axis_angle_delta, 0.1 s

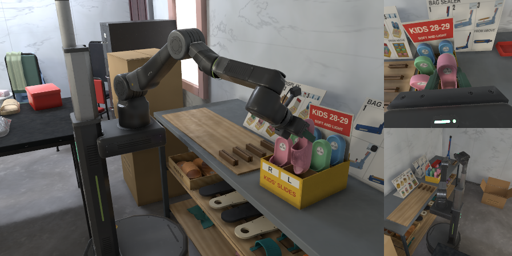R 439 -692 230, 80 6 -60, 7 -100 0, 41. Base. Camera -258 -1415 621, 37 86 -35, 91 -41 -4

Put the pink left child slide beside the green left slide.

position: 0.1 0.0 -2.8; rotation: -0.54 0.43 -0.72 0.1; gripper: 3.6
base: 0.0 0.0 0.0
